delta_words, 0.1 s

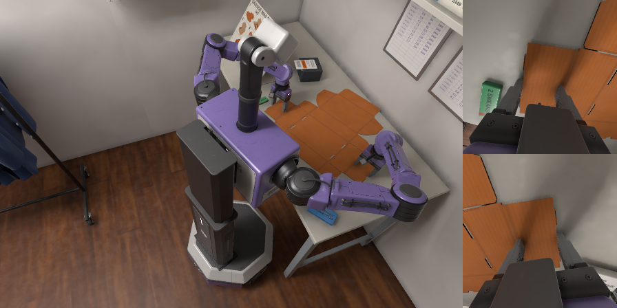R 600 1071 668, -5 100 5, 67 7 -74, 65. L 258 1071 1045, 4 100 -5, 67 -7 -74, 65. Base. Camera 1086, 1 82 57, 100 -1 0

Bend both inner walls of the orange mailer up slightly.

R left 2 up 11 away 4 tipnear 1 tipright 1 close 1 L right 3 up 11 near 3 tipaway 1 tipleft 1 close 1 B500500500
